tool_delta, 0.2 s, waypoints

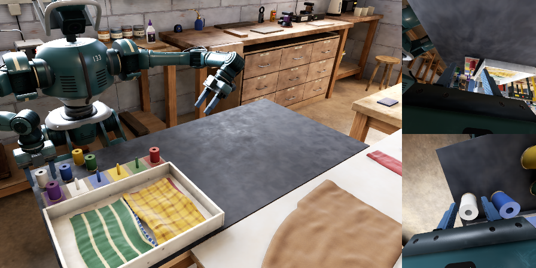R -507 624 774, -1 100 0, 81 0 59, 56. L 16 481 1039, -56 76 -32, 50 0 -87, 58. Base. Camera 651, 1 50 87, 100 -2 0

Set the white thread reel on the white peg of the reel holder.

R500500500500500500493 L500500500 B500500500
